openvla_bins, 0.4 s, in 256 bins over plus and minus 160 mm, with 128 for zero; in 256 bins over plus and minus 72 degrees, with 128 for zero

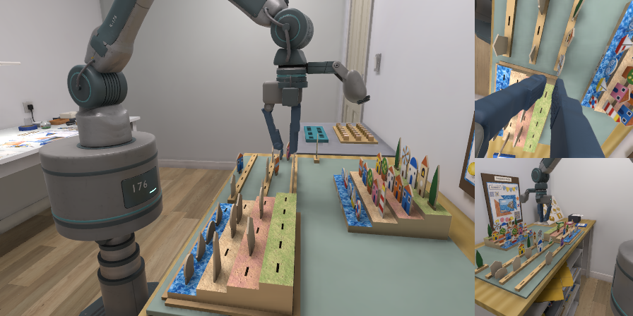R 119 -24 675, 2 96 28, 98 4 -21, 14. Base. Camera 335, -3 -96 -29

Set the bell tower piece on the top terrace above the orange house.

149 122 181 128 128 128 40 128 128 128
